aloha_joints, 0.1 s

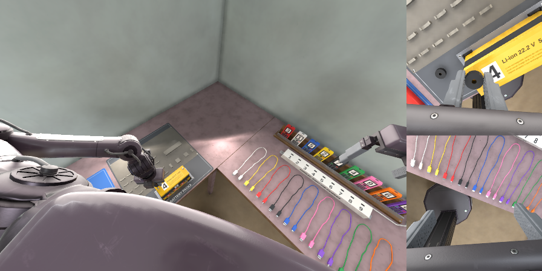R joints -19 129 25 116 -72 33 137, 418 -324 1256, 0 0 -100, 0 -100 0, 110. L joints 31 80 -77 124 -54 -31 147, 250 303 925, 0 0 -100, 41 -91 0, 25. Torso joints 908. Base. Head 20 54. Camera 122 25 1609, 54 20 -81, 34 -94 0
[0.547, 1.405, -1.347, 2.169, -0.941, -0.537, 2.562, 0.22, -0.334, 2.260, 0.440, 2.026, -1.265, 0.577, 2.388, 1.00, 0.908, 0.000, 0.000, 0.000, 0.351, 0.950]

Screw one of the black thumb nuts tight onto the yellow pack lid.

[0.541, 1.404, -1.346, 2.169, -0.937, -0.540, 2.609, 0.17, -0.333, 2.260, 0.440, 2.027, -1.265, 0.577, 2.388, 1.00, 0.908, 0.000, 0.000, 0.000, 0.351, 0.949]
